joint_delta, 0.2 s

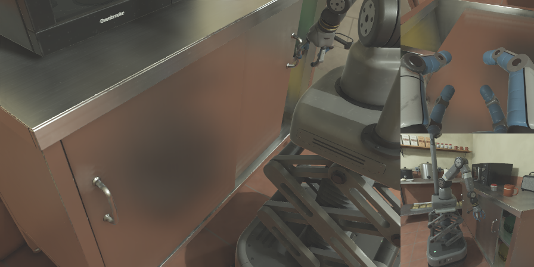R joints 54 42 122 -55 -10 -47, 282 -306 683, 33 -22 -92, 64 77 4, 54, tips 0 -34 124, 34 0 123, 0 34 123, -34 0 123. Torso joints 91. Camera -104 715 1213, 50 -59 -64, -77 -64 -1

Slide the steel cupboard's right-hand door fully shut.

R551556476569393499501t500500500i500500500m500500500r500500500
